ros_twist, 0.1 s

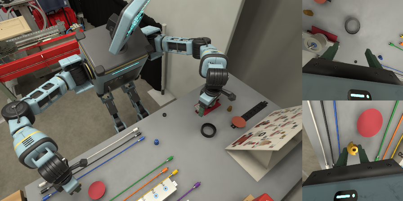R 545 -484 68, 1 0 -100, 96 26 1, 31. L 623 188 180, 0 1 -100, 18 -98 -1, 82. Base. Camera 921 -314 884, -54 34 -77, 57 82 -4

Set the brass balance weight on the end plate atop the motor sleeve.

right_twist: {linear: {x: -0.039, y: 0.220, z: 0.047}, angular: {x: -0.01, y: 0.04, z: 1.28}}
right_gripper: {position: 0.000}
left_twist: {linear: {x: 0.000, y: 0.000, z: 0.000}, angular: {x: 0.00, y: 0.00, z: 0.00}}
left_gripper: {position: 0.082}
cmd_vel: {linear: {x: 0.000, y: 0.000}, angular: {z: 0.00}}
